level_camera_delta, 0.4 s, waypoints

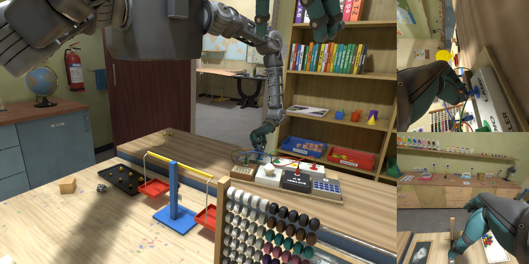R 128 -27 369, 39 89 22, 53 -1 -85, 96, tips 15 -12 123, 21 106 124, 4 106 125, -13 107 122. L 292 457 1065, 0 62 -78, 100 1 0, 0, tips 13 -38 124, 17 -54 126, 6 -45 65, -10 -43 58. Base. Camera 539, 1 33 95, 100 -2 0

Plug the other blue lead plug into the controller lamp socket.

R500500500 L502501500500500499514t502512500i498486499m500500508r500502509 B500500500
